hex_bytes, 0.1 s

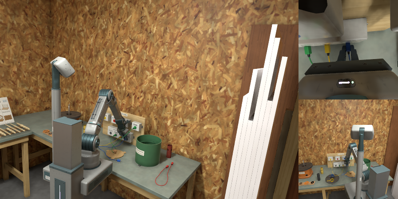R -160 816 1895, 24 90 36, 83 0 -55, 14. Base. Camera 892, 2 22 98, 100 -8 0

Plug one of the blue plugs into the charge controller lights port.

80C7F480B7FC7EB7F8B17800800800
